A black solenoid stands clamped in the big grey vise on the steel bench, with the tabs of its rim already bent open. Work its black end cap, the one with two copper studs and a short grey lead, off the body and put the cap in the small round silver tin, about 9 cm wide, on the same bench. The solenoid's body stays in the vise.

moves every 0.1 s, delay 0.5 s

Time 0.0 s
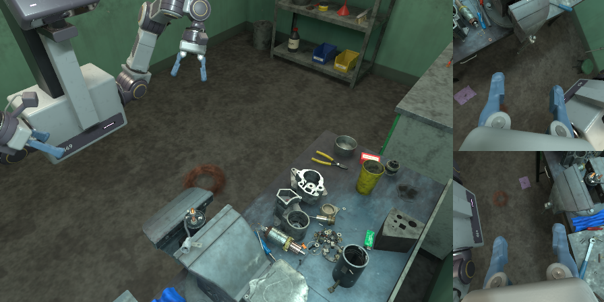C543 R401621384547579540571494429072e328603385 L473618452482584448402479501072e440597513

hold
B505500500
B518500500
B534500500
B547500500
B553500500
B551500500
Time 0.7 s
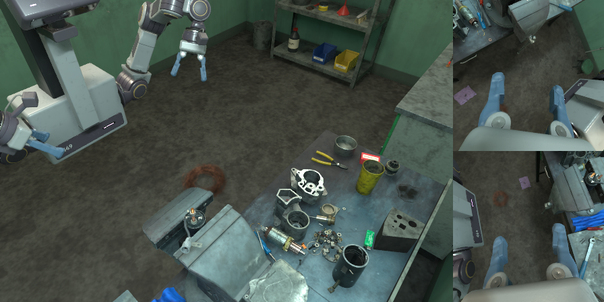C543 R401621384546579540571494429072e329603384 L473618452482584448402479501072e441597513

B542500501
B526500501
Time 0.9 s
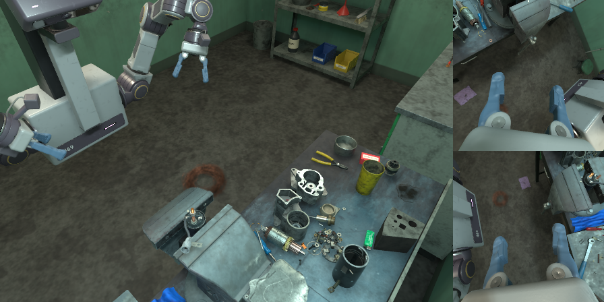C543 R406621380547579540570494429072e333603380 L477618448482584448402479501072e445597509

hold
hold
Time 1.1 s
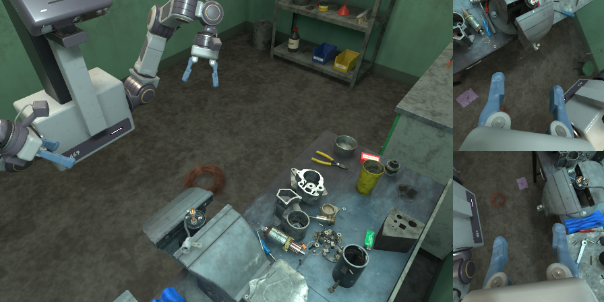C543 R414621373547579540570494429072e341603373 L486618440482584448402480501072e453597501

hold
hold
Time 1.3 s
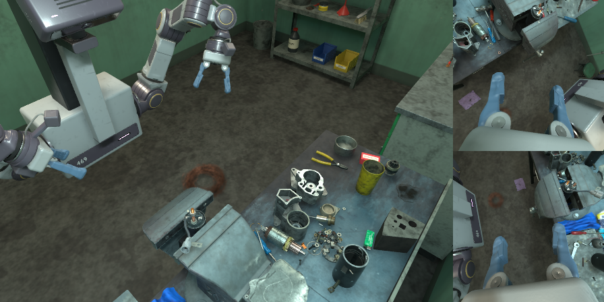C543 R422621366547579540571494429072e349603367 L493618434482584448402480501072e460597495

hold
hold
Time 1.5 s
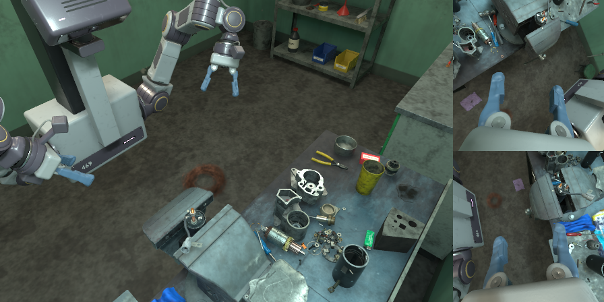C543 R424621364547579540571494430072e351603365 L496618432482584448402480501072e463597493

R505502500500502500477
R512505499500504501500
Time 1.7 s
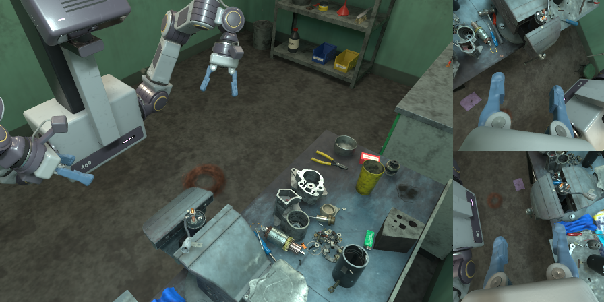C543 R423621365546579540571494429072e351603365 L495618433482584448402479501072e462597494

R524510497500508502500e510505491
R535515497500511502500e517506489
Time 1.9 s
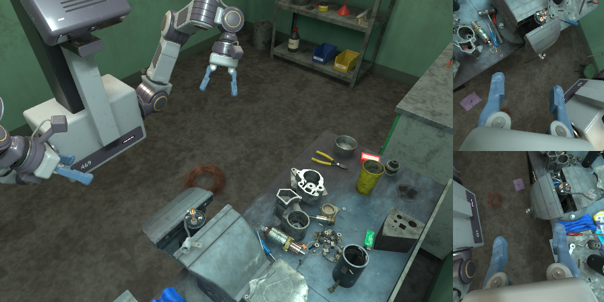C543 R423621365547579540571494429072e350603365 L495618433482584448402480501072e462597494

R548520496500516503500
R557524495500519503500
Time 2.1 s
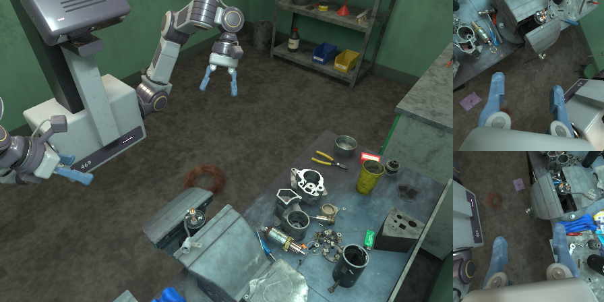C543 R424621365547579539570494429072e351603365 L495618433482584448402479501072e462597494

R563526494500521503500
R565528494501522503500
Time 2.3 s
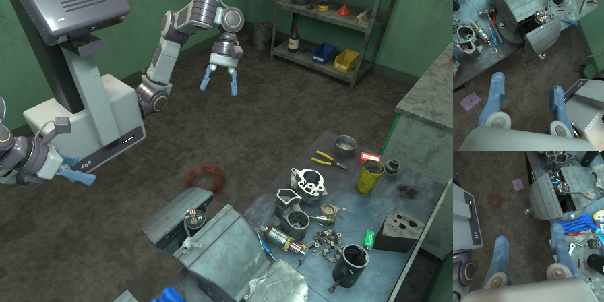C543 R426622365547580538568495427059e352604364 L495618433482584448402479501072e462597494

R565531494501523503500
R563533495500523503500
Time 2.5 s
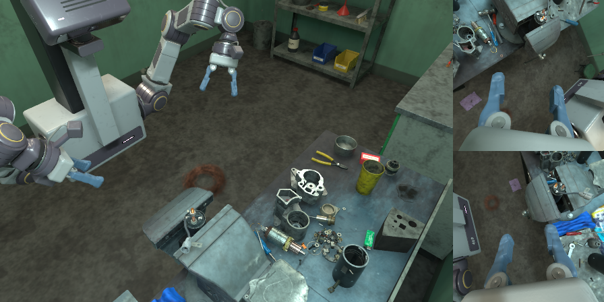C543 R433625364548581534563496422049e356605362 L495618433482584448402479501072e462597494

R556534497500521503500
R546533499499518503500
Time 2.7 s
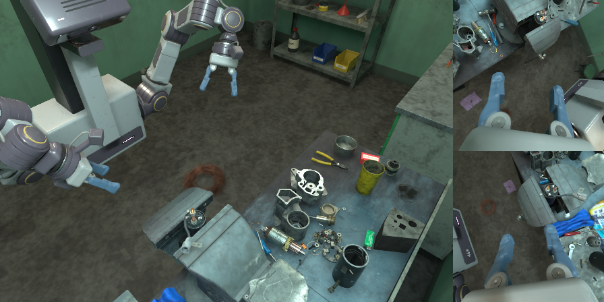C543 R443629363549582529554497416049e363606361 L495618433482584448402480501072e462597494

R533529500499514502500
R521522501499510501500
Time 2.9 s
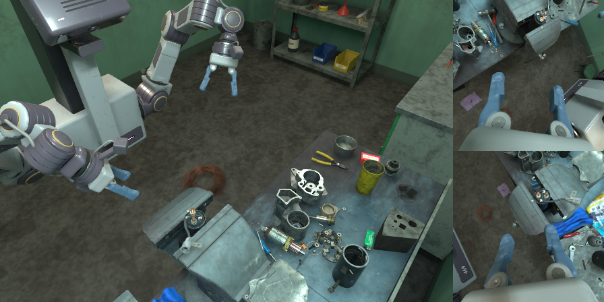C543 R453634362551583524544499410049e371607361 L495618433482584448402480501072e462597494

R511513501500506500500
R505507500
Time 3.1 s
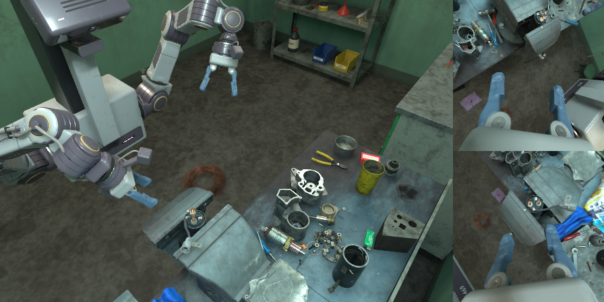C543 R463639361551584518533500405049e379608362 L495618433482584448402480501072e462597494

hold
R501501500
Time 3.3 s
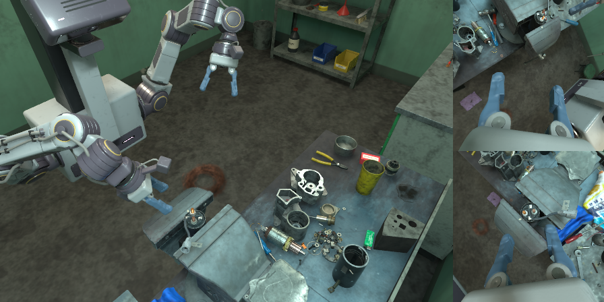C543 R469644361551585513524500403049e384610363 L495618433482584448402480501072e462597494

hold
hold
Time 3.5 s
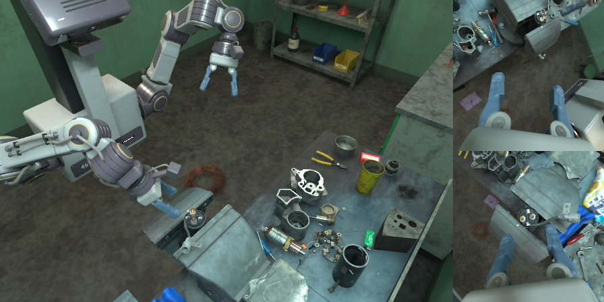C543 R471647362551585511520500402049e386611363 L495618433482584448402480501072e462597494

R503504501
R506510502
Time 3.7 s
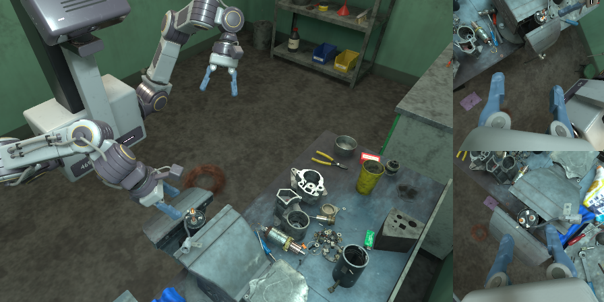C543 R472648362551585510519500402049e386612363 L495618433482584448402479501072e462597494

R511520505
R515528506
R516530507
R516528506
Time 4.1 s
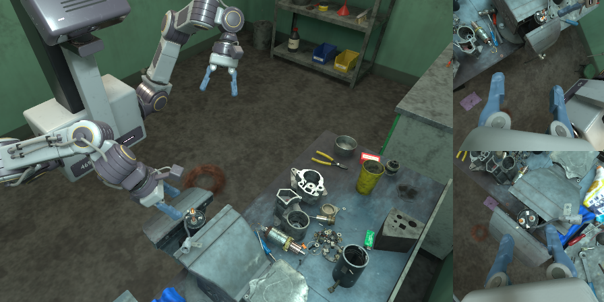C543 R472648362551585510519500402049e386612363 L495618433482584448402479501072e462597494

R512522504
R509515502
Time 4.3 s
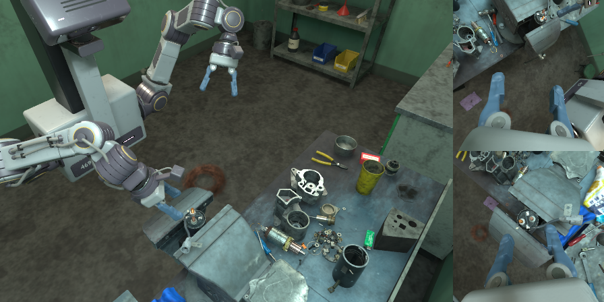C543 R473649362551585510519500402049e387613363 L495618433482584448402479501072e462597494

R505509501
hold
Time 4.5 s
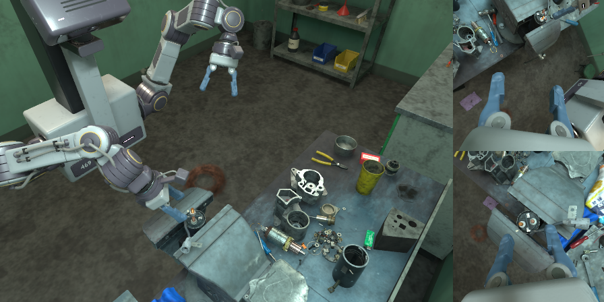C543 R475654363551585510519500402049e390615362 L495618433482584448402479501072e462597494

hold
R500500500500501500460
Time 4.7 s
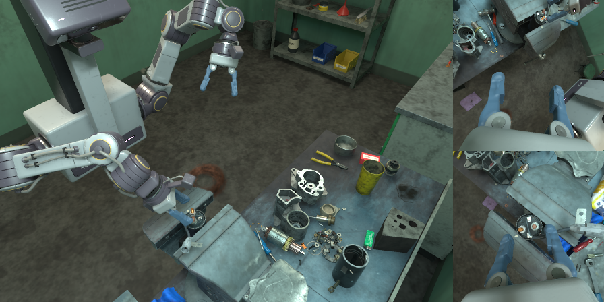C543 R478658364551585510519500402049e392617362 L495618433482584448402479501072e462597494

R500500500500501500460
R500500500500500500460
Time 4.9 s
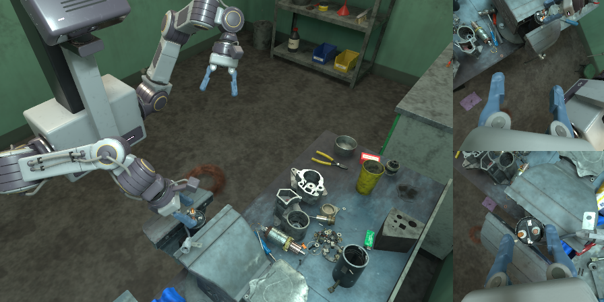C543 R479661364551585510519500402049e392618361 L495618433482584448402480501072e462597494

hold
R500500500500500500460
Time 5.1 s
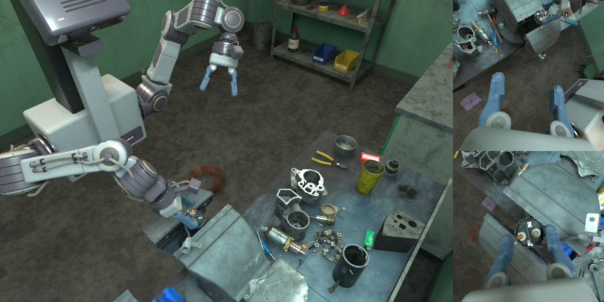C543 R479662364551585510519500402049e393618361 L495618433482584448402479501072e462597494

R500500500500500500465
hold
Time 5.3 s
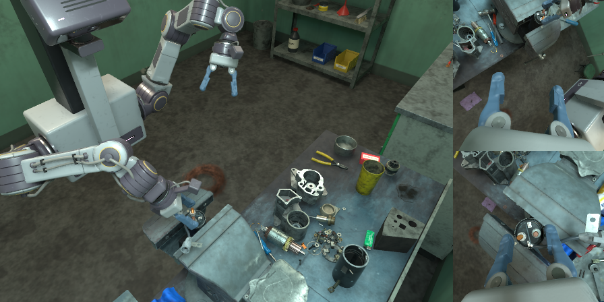C543 R479662364551585510519500402049e393618361 L495618433482584448402479501072e462597494

hold
hold
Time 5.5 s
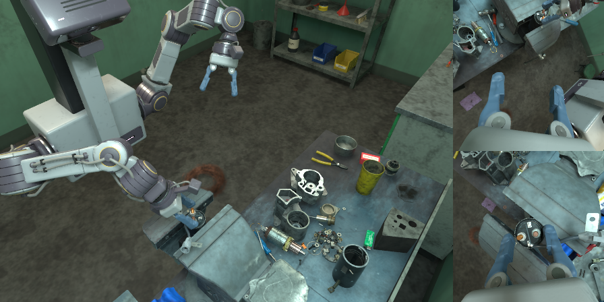C543 R480662364551585510519500402039e393618361 L495618433482584448402479501072e462597494

hold
hold
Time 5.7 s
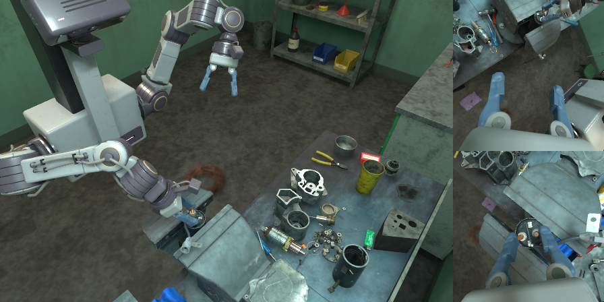C543 R480662365551585510519500402031e393618361 L495618433482584448402479501072e462597494

hold
R500498499
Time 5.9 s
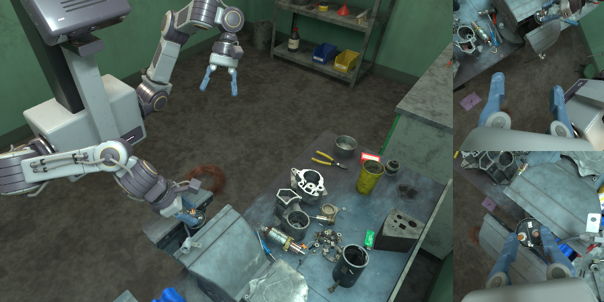C543 R480662365551585510519500402031e393618361 L495618433482584448402479501072e462597494

R500496499
R500494499
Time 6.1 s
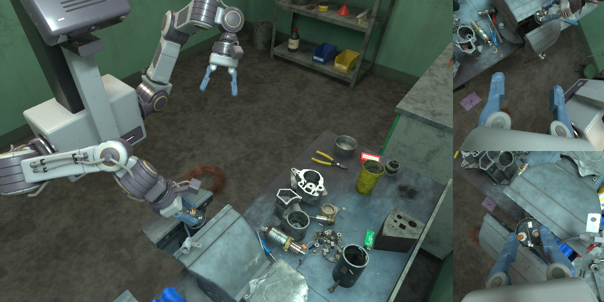C543 R480662365551585510519500402031e393618361 L495618433482584448402479501072e462597494

R500492499
R500491499
R500488499
R500484500
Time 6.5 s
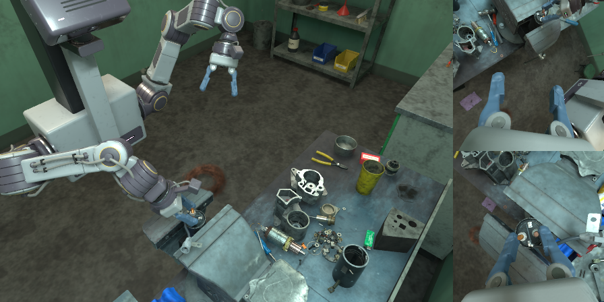C543 R480662365551585510519500402031e393618361 L495618433482584448402479501072e462597494

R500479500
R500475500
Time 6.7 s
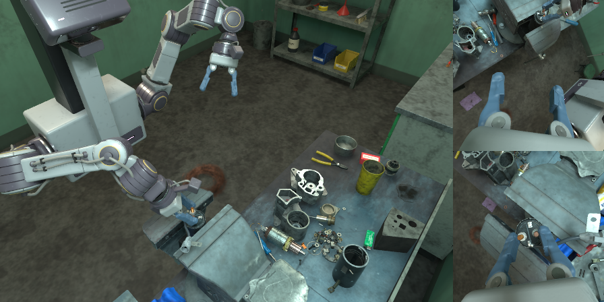C543 R480660365551585511519501402031e393617362 L495618433482584448402479501072e462597494

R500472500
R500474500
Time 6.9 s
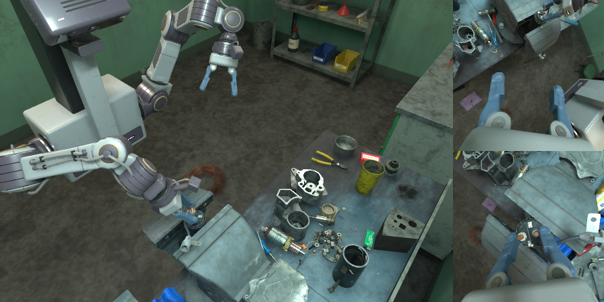C543 R479659364551585510519500402031e393617363 L495618433482584448402479501072e462597494

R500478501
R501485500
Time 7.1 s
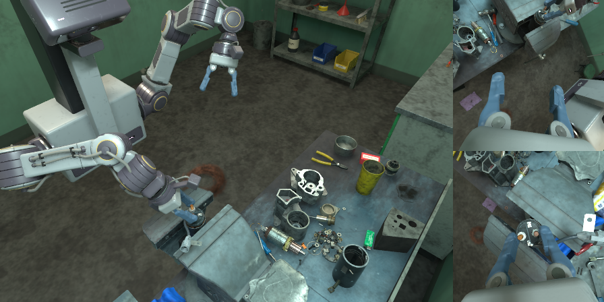C543 R479656364551585510519500402032e393615364 L495618433482584448402479501072e462597494

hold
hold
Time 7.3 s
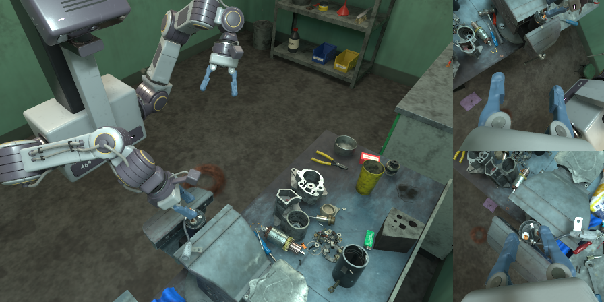C543 R479651364551585510519500402032e393614366 L495618433482584448402479501072e462597494

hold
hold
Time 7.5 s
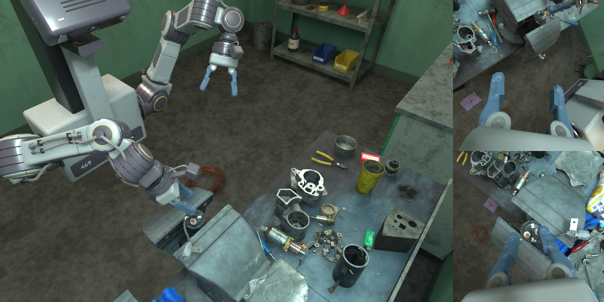C543 R479648364551585510519500402022e394612369 L495618433482584448402479501072e462597494

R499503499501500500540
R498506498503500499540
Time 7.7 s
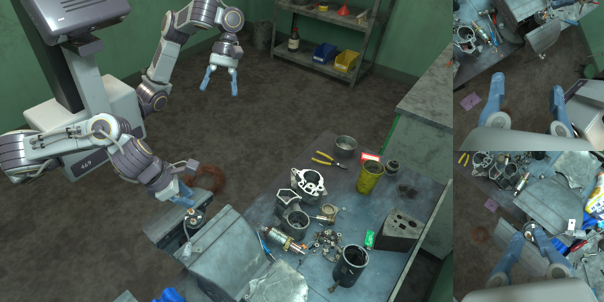C543 R480646364551585510519500402004e395611370 L495618433482584448402479501072e462597494

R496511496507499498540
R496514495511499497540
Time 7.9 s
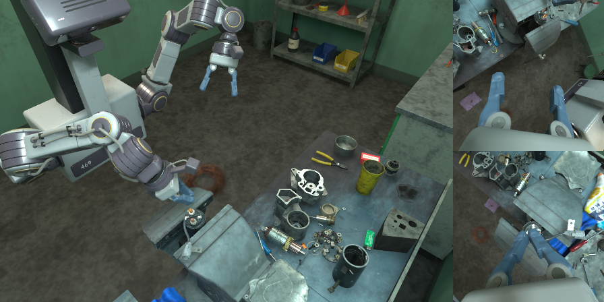C543 R480645364551585510519500402000e395611370 L495618433482584448402479501072e462597494

R495517495514498496535
R496518495515498495500
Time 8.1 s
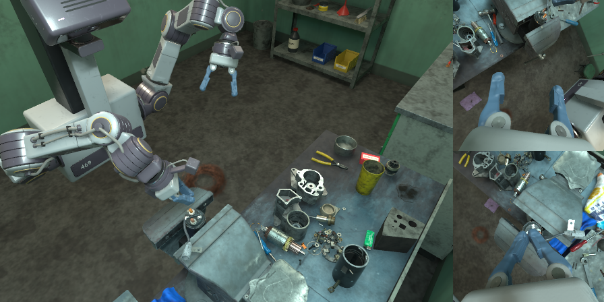C543 R480646364551585510519500402000e395611370 L495618433482584448402479501072e462597494

R497519497513498496500
R498520498511498497500
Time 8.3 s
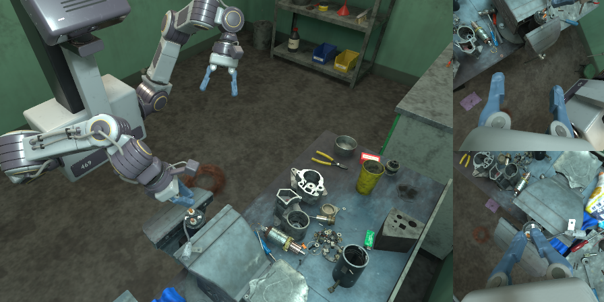C543 R479647364552584512519503402014e394612368 L495618433482584448402479501072e462597494

R501519500507499498500
R502518501
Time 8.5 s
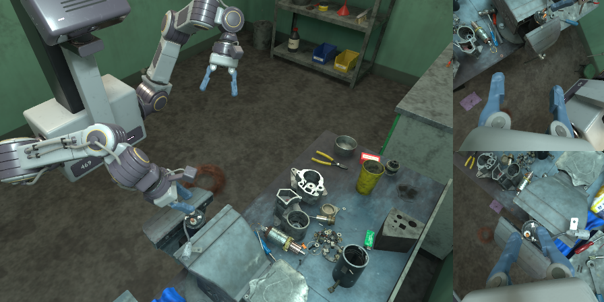C543 R478650363553582519520509402032e392615363 L495618433482584448402479501072e462597494

R503515502
R503511502
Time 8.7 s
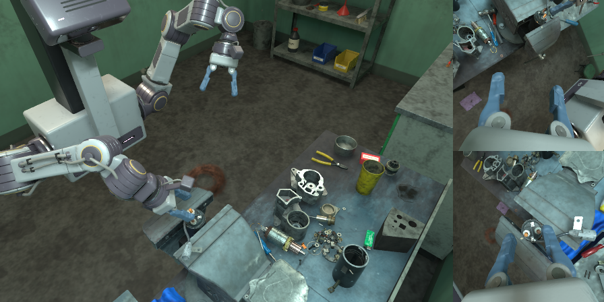C543 R478653362555579526521516404049e390619359 L495618433482584448402479501072e462597494

R502507501
hold
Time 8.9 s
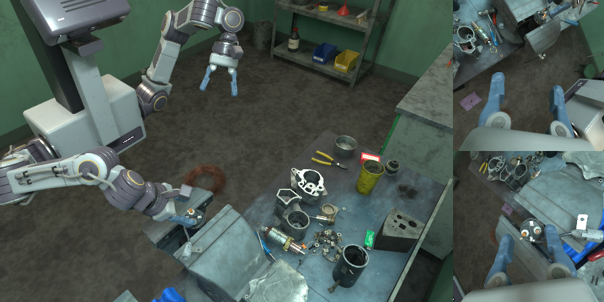C543 R478656362556577530522521405049e389621356 L495618433482584448402479501072e462597494

hold
R500500500500500500460
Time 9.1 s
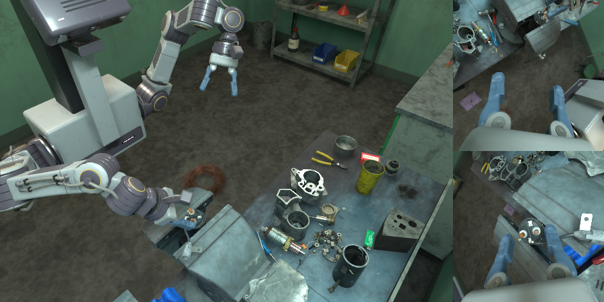C543 R478658363556577531523522405049e389623355 L495618433482584448402479501072e462597494

R500500500500500500460
R500500500500500500460
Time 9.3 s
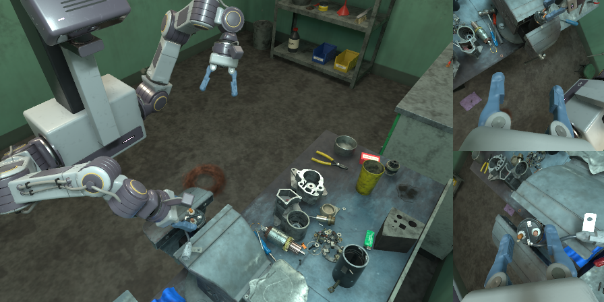C543 R479660363556577531523522405049e389624354 L495618433482584448402479501072e462597494

R500500500500500500460
R500500500500500500463
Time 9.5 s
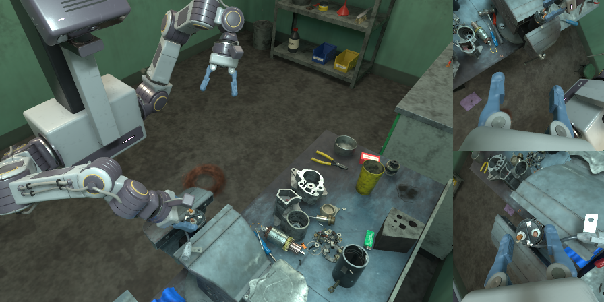C543 R479660363556577531523522405049e389624354 L495618433482584448402479501072e462597494

hold
hold
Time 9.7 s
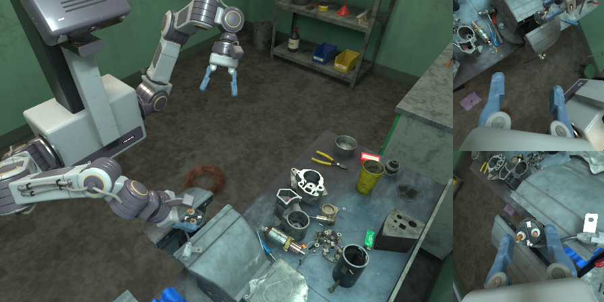C543 R479660363556577531523522405045e389624354 L495618433482584448402479501072e462597494

hold
hold
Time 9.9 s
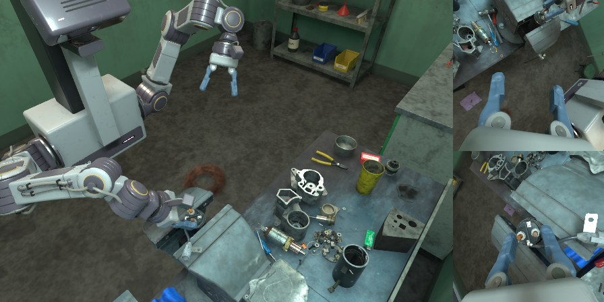C543 R479660363556576531523522405032e389624354 L495618433482584448402479501072e462597494

hold
R500498500
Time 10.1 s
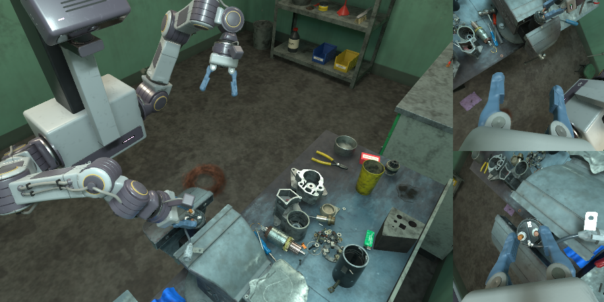C543 R479660363556576531523522405031e389624354 L495618433482584448402479501072e462597494

R500495500
R500490500
